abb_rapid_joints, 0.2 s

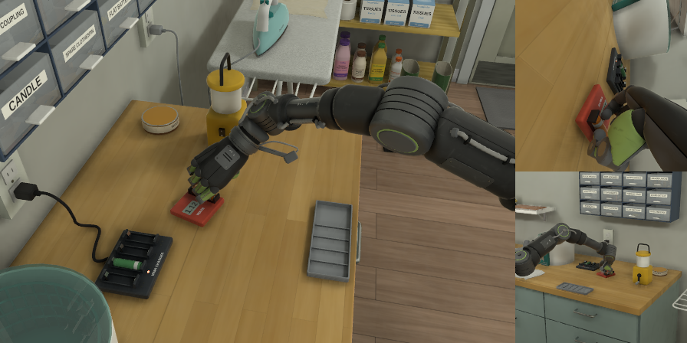R joints 118 16 -41 65 -90 59 35, 598 -406 23, 41 -27 -87, 60 80 4, 10, tips 18 32 97, 21 67 97, 6 50 71, -12 46 64, -26 44 58. Torso joints 735. Camera 543 322 704, -5 -76 -65, -100 6 1
MoveAbsJ [118.0,15.8,-41.1,65.3,-90.2,58.6,35.0], vmax, fine, tool0;
g_MoveTo 10.0;
Set_thumb [18.3,32.4,97.2];
Set_index [21.1,67.4,97.5];
Set_middle [6.2,49.8,70.6];
Set_ring [-11.7,46.5,63.7];
Set_little [-25.7,43.7,58.2];
Set_torso [734.6];

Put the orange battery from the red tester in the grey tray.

MoveAbsJ [117.8,15.9,-41.0,65.1,-90.0,58.5,34.9], vmax, fine, tool0;
g_MoveTo 8.5;
Set_thumb [18.3,33.3,97.2];
Set_index [21.1,66.4,97.5];
Set_middle [6.2,49.9,70.2];
Set_ring [-12.7,46.5,63.7];
Set_little [-26.7,43.7,58.2];
